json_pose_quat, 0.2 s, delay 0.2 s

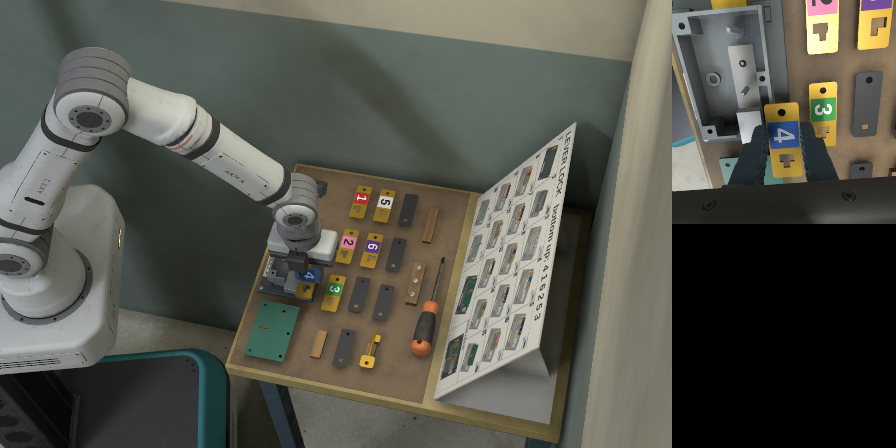R 527 -19 58, -1 0 -100, 95 -31 -1, 27. Base. Camera 645 -918 1544, -4 56 -83, 100 -6 -8
{"arm": {"position": [0.527, -0.019, 0.058], "rotation": [0.001, -0.809, -0.588, 0.004], "gripper": 0.027}, "base": [0.000, 0.000, 0.000]}

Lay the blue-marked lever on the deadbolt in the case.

{"arm": {"position": [0.517, 0.047, 0.055], "rotation": [0.002, -0.809, -0.588, 0.002], "gripper": 0.024}}
